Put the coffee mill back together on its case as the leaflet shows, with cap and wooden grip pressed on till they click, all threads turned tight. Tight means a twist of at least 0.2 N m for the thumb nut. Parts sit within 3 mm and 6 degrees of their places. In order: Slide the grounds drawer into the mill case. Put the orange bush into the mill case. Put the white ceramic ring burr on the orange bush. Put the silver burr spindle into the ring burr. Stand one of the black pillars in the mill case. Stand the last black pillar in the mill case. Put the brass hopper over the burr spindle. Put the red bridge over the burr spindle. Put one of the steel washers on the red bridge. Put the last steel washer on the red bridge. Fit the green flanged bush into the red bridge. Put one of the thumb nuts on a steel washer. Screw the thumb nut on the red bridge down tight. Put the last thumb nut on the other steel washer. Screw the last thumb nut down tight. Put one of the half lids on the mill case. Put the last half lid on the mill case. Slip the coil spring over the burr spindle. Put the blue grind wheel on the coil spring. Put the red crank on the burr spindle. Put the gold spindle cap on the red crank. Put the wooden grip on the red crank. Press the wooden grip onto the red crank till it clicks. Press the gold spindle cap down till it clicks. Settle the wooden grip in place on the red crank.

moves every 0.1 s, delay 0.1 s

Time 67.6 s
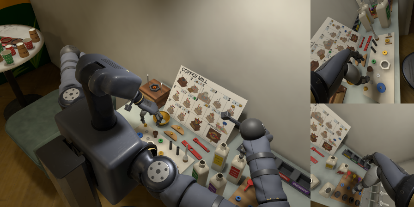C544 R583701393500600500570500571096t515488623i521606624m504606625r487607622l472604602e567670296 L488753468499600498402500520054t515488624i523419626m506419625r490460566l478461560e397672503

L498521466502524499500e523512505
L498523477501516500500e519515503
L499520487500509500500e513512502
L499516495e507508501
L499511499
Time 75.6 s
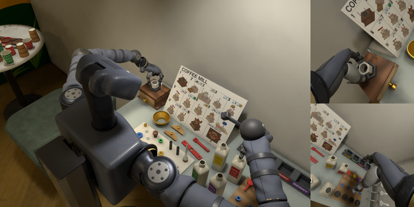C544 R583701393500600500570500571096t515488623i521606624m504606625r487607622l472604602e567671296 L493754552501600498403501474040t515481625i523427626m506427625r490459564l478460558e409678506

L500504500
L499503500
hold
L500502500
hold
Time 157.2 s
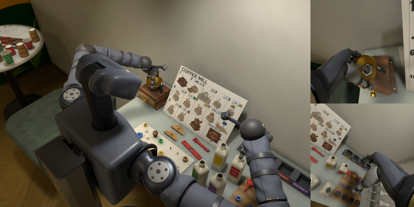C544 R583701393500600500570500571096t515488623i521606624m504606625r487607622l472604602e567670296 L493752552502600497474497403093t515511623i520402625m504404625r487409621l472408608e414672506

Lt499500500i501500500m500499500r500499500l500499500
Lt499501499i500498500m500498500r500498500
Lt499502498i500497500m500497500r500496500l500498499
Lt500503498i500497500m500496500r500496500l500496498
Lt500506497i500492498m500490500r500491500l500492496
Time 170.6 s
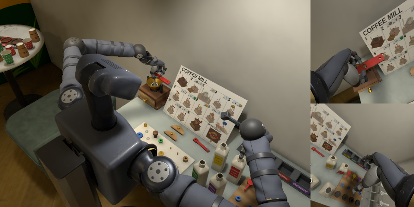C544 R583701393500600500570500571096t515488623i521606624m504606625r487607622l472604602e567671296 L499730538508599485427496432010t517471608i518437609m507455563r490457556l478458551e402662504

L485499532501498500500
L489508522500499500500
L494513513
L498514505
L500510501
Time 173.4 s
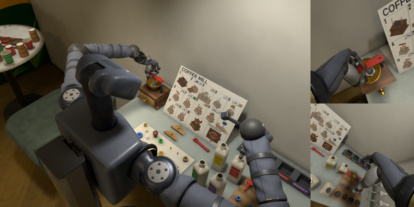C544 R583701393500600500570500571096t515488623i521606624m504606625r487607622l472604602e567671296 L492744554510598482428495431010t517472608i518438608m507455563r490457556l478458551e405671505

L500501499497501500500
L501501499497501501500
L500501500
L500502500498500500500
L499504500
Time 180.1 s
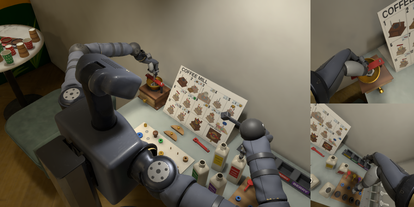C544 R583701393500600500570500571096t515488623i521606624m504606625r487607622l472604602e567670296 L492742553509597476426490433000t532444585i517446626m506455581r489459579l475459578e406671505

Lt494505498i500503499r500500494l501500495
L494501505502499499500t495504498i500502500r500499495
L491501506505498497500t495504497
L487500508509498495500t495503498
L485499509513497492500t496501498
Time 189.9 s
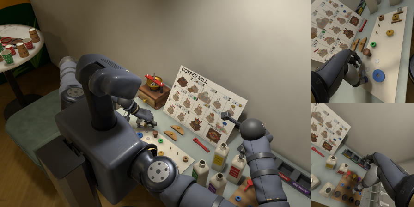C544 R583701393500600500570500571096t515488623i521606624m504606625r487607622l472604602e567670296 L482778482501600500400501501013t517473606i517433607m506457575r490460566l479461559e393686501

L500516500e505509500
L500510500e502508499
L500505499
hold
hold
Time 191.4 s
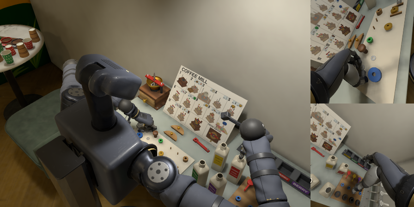C544 R583701393500600500570500571096t515488623i521606624m504606625r487607622l472604602e567670296 L482785482501600500400501501013t517473606i517433608m506457575r490460566l479461559e396690501

Lt500495500i500505500
hold
Li501505500
Li501505500
Lt500498500
Lt500498500i500505500
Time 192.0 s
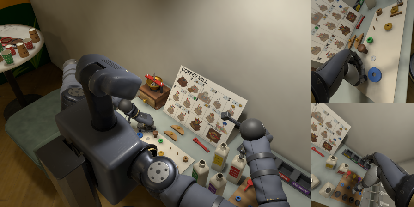C544 R583701393500600500570500571096t515488623i521606624m504606625r487607622l472604602e567670296 L482785482501600500400501501005t517468606i518439608m506457574r490460566l479461559e396690501

Lt500499500i499500500
Lt500499499i500502499m500500499r500500499l500500499
Lt501497498i501504498m500500497r500500497l500500498
Ll500500497
Lm500500497r500500497
Lm500500497r500500497l501500497
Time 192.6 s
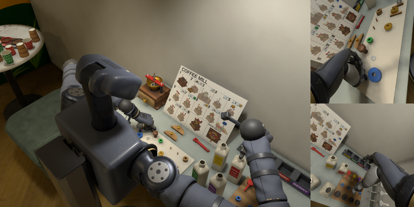C544 R583701393500600500570500571096t515488623i521606624m504606625r487607622l472604602e567670296 L482785482501600500400501501005t518468606i518439608m506457572r490460564l479461557e396690501

Lm500500497r500500497
Lm500500497r500500497l501499498
hold
L499501500m500500497r500499498l500499498
L499499500
L499497500
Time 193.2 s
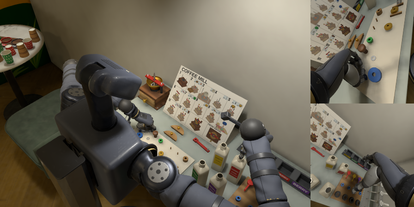C544 R583701393500600500570500571096t515488623i521606624m504606625r487607622l472604602e567670296 L482785481501600500400501501005t518468606i518440608m506456566r490460559l479460553e396690501

L500495500i501505498m500499498r499499499l500499499
L500493500
L500492501t499498499i500504498m500499500l500499500
L499492503t499499499i500503499m500500502r500499501l500500501
L497490506500498500500r500500501l500501502
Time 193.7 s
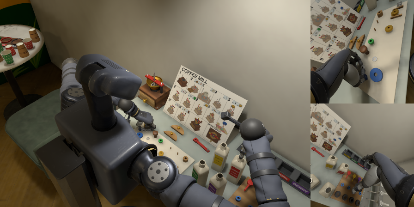C544 R583701393500600500570500571096t515488623i521606624m504606625r487607622l472604602e567670296 L482782482501600500400501501005t518468606i518440608m506455565r490459558l479459552e395688501

L493482516500495500500m500501502r500500502
L489473526500493500500
L487469535500490500500
L486468541500488500500e472484489
L488469545500488500500e475488489
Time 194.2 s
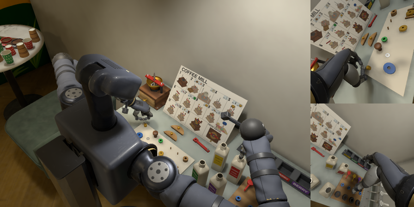C544 R583701393500600500570500571096t515488623i521606624m504606625r487607622l472604602e567670296 L477770494501600500401501488005t518468606i518440608m506456567r490459560l478460554e387680499

L490469547500487500500e483489492
L493470548500487500500
L495471548500487500500
L499472548500486500500
L501473549500486501500
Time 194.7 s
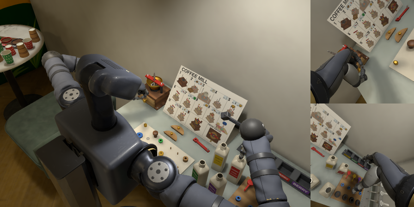C544 R583701393500600500570500571096t515488623i521606624m504606625r487607622l472604602e567671296 L472754520501600500406501465005t518468606i518440608m506456567r490459560l478460554e377674495

L505474550500486501500
L509475550500486500500
L512477550501486500500
L514481549501486500500e528491512
L515487545501487500500e531491512
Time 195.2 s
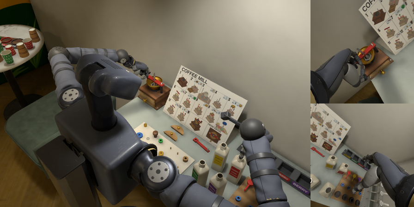C544 R583701393500600500570500571096t515488623i521606624m504606625r487607622l472604602e567670296 L476740546501600500419501442005t518468606i518440608m506456567r490459560l478460554e384671499

L515495539501489500500e532494511
L512507528501492501500i501504498m500500501
L509516518500494501500t499498499
L504517509500497500500t499497499i501506497m500499499r500500499
L501514503t499498499i500504498
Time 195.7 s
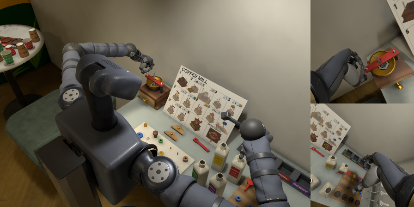C544 R584701393500600500570500571096t515488623i521606624m504606625r487607622l472604602e567671296 L483742562500600500429500429005t517468606i518440608m506456568r490459560l478460554e400669504

L499508500i501504498m500499500
Lm500500501
Lr500500501
hold
hold
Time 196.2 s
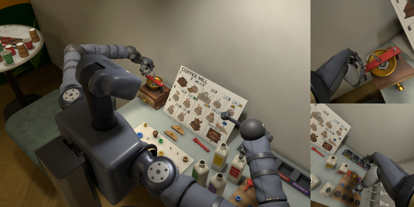C544 R583701393500600500570500571096t515488623i521606624m504606625r487607622l472604602e567671296 L483745563501600500429501429005t517468607i519440608m506456567r490459560l478460554e401671504

L500500500
hold
L501500499
L501501499
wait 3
L500500500
hold
hold
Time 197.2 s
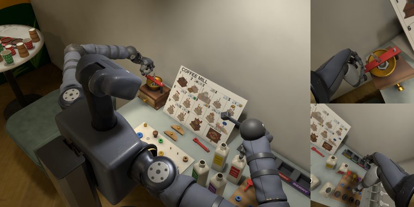C544 R583701393500600500570500571096t515488623i521606624m504606625r487607622l472604602e567671296 L483745562501600501429501429005t517468607i519440608m506456567r490459560l478460554e401671504

hold
hold
L500501500501500500500
L500503500
hold
L500501500
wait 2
L500501500
hold
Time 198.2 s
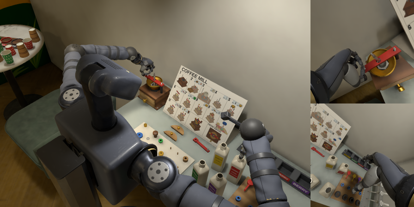C544 R583701393500600500570500571096t515488623i521606624m504606625r487607622l472604602e567671296 L483746562501600501429502429005t517468607i519440608m506456567r490459560l478460554e401671504

hold
hold
hold
L500501500
hold
hold
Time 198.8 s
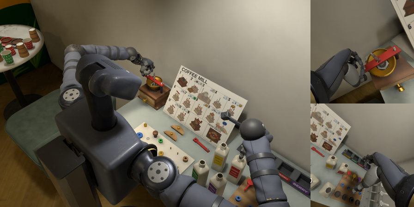C544 R583701393500600500570500571096t515488623i521606624m504606625r487607622l472604602e567671296 L483747562501600501429501429005t517468607i519440608m506456567r490459560l478460554e401672504

hold
L500501500
L500502500
L500504500
L500506500
L500505500
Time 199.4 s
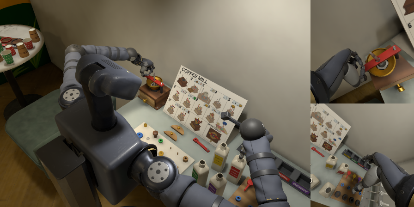C544 R583701393500600500570500571096t515488623i521606624m504606625r487607622l472604602e567671296 L483748562501600501429501429005t517468607i519440608m506456567r490459560l478460554e402672505

L500503500
Lt501498499
hold
hold
Lt500499499i500502499
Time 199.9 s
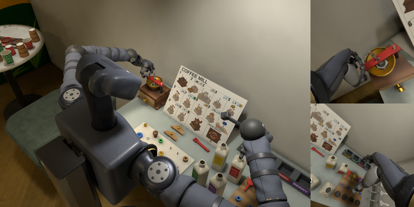C544 R583701393500600500570500571096t515488623i521606624m504606625r487607622l472604602e567671296 L483749563501600501429502429005t518468607i519440608m506456567r490459560l478460554e402673505

Lt499500500i500499500
Lt499502500i500498500
Lt500503500i500497500
Lt500506501i499493500m500500502r500500501l500500501
Lt500504500i499495500m500501504r500500502l501501502
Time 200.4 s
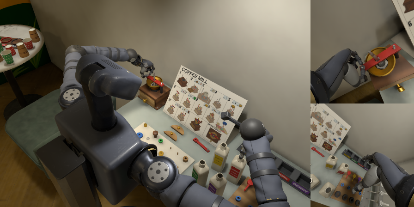C544 R583701393500600500570500571096t515488623i521606624m504606625r487607622l472604602e567671296 L483749563501600501429501429009t517470607i519438608m506456567r490459560l478460554e402673505

Lm500501505l501501503
Lt500500499m500500504r500500502l501501503
Lm500500503r500500502
Lr500500502l500500502
L500498500r500500502
L500494500
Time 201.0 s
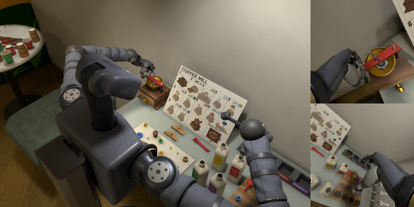C544 R583701393500600500570500571096t515488623i521606624m504606625r487607622l472604602e567671296 L483749563501600501429501429013t517473606i518433608m506457574r490459564l479461558e402673505

L500488500r500501501
L499483500r500501501
L499482500
L500484500
L500490500
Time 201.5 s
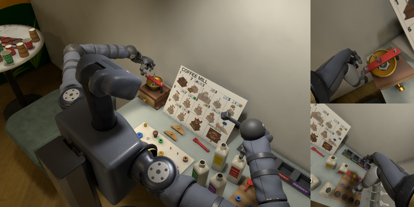C544 R583701393500600500570500571096t515488623i521606624m504606625r487607622l472604602e567671296 L483743563501600501429502429013t517473606i518433608m506457574r490460566l479461559e400671504

L500496500
hold
hold
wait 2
L500492499
L500484496500499500500
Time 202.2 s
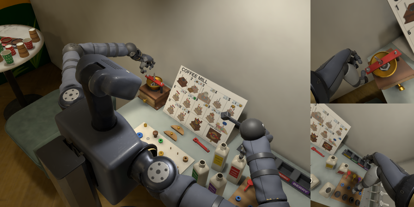C544 R583701393500600500570500571096t515488623i521606624m504606625r487607622l472604602e567671296 L483740563501600501429502429013t517473606i518433608m506457574r490460566l479461559e400670504

L500479488500497500500e492488497
L500480477500495500500
L500487464500492500500
L500497454499489500500
L500506449499488500500
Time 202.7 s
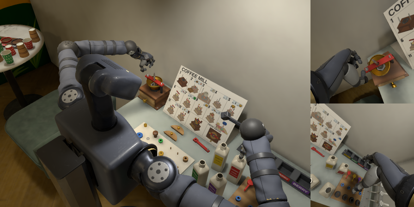C544 R583701393500600500570500571096t515488623i521606624m504606625r487607622l472604602e567671296 L483732553501600502435502424013t517473606i518433608m506457574r490460566l479461559e394666502

L500512447500487500500
L500517447500487500500
L500518448499487500500
L500521448499488500500e517503505
L501522449499488500500
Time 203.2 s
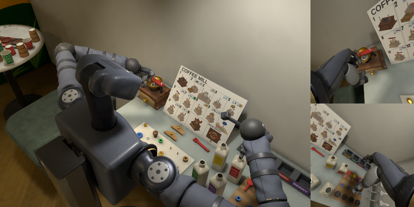C544 R583701393500600500570500571096t515488623i521606624m504606625r487607622l472604602e567671296 L483738525501600502454502411013t517473606i518433608m506457574r490460566l479461559e393668502

L501522450499488500500
L500523450499488500500
L500525450499488500500
L500526451499488500500e548517504
L500526452500488501500
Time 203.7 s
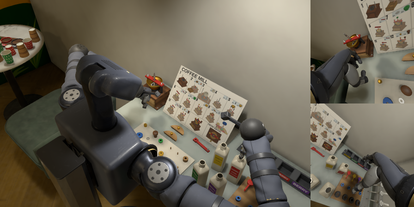C544 R583701393500600500570500571096t515488623i521606624m504606625r487607622l472604602e567671296 L483750498501600501475502403013t517473606i518433608m506457574r490460566l479461559e408673506

L500527453500488501500
L500529456499489500500
L499529462499491500500
L499527472500493500500e530528490
L500525481500495500500e522521491
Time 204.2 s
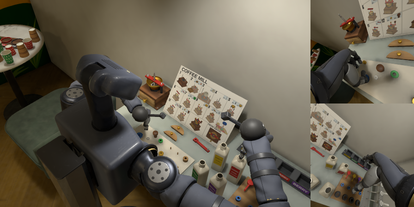C544 R584701393500600500570500571096t515488623i521606624m504606625r487607622l472604602e567671296 L483765474500600501495501400013t517473606i518433608m506457574r490460566l479461559e433689504

L500520491
L500515497
L500508500
hold
hold
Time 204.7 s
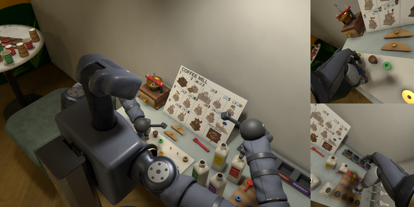C544 R583701393500600500570500571096t515488623i521606624m504606625r487607622l472604602e567670296 L484775469500600501499501400013t517473606i518433608m506457574r490460566l479461559e439696501

hold
hold
L500504500
L500509500
L499515499
L500519499
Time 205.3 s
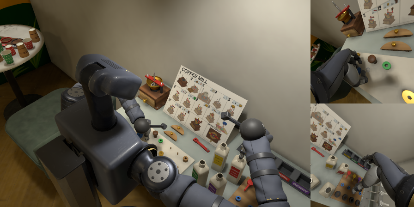C544 R583701393500600500570500571096t515488623i521606624m504606625r487607622l472604602e567670296 L484776469500600501499501400013t517473606i518433608m506457574r490460566l479461559e439697501

L500519499
L500516500e503507497
L500510500e503503498
L500505500
hold
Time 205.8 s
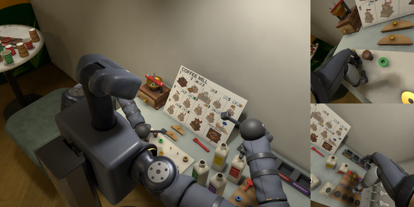C544 R583701393500600500570500571096t515488623i521606624m504606625r487607622l472604602e567670296 L484785469500600501499501400013t517473606i518433608m506457574r490460566l479461559e440702499

hold
hold
Lt500496500i500504500
Lt500495500
Li500505500
Li500504500
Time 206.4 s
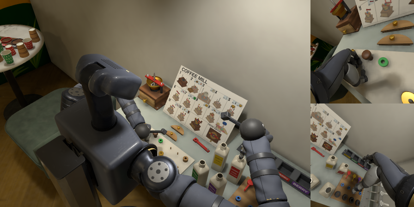C544 R583701393500600500570500571096t515488623i521606624m504606625r487607622l472604602e567670296 L484785469500600501499501400009t517470606i518436607m506457574r490460566l479461559e440702499

Li500504500
Lt500498500i500504500
Lt500497500i500504500
Lt500497500i500504500
Lt501500500i500500501
Lt501499499i501502499m500500499r500500499
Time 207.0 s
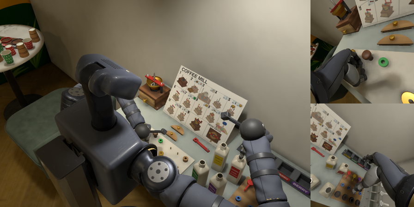C544 R583701393500600500570500571096t515488623i521606624m504606625r487607622l472604602e567670296 L484785469500600501499501400004t517467607i518439608m506457574r490460566l479461559e440702499

Lt501498498i501504498m500500497r500500497l501500497
hold
Lt500497499m500500497r500500497
Lm500500497r500500497l500500498
Lm500500497l500500498
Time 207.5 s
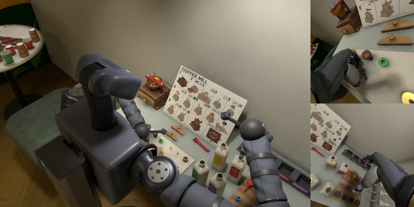C544 R583701393500600500570500571096t515488623i521606624m504606625r487607622l472604602e567670296 L484785469500600501499501400004t518467606i518440607m506457570r490460563l479461556e440702499

Lm500500497r500500497l500499498
L500500499
L500499499m500500497r500499498l500499498
L500497499
L499495500
L499493501t500496498m500499499r499499499l500499499
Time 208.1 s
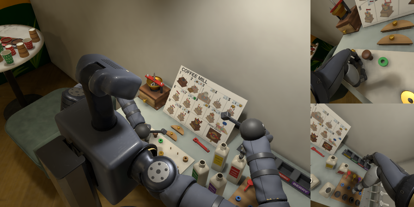C544 R583701393500600500570500571096t515488623i521606624m504606625r487607622l472604602e567670296 L484785469500600501499501400004t517467606i518440607m506456566r490459559l479460553e440702499

L500493501
L501493501
L501491503500501500500
L503483511500504500500
L505475520500506500500e488472511
